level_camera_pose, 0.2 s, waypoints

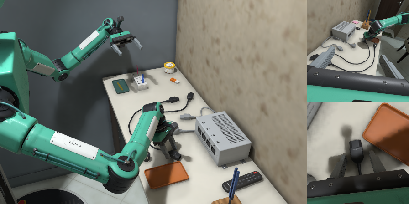R 72 948 931, 37 90 -21, -50 0 -87, 54. L -119 682 1379, 54 29 -79, -82 0 -57, 110. Camera 975, 0 59 81, 100 1 0
R518737483537590479450500413054 L470671595554529421418500443110

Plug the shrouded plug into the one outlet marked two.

R519739482537590479449501414054 L470671595555529421418500443110
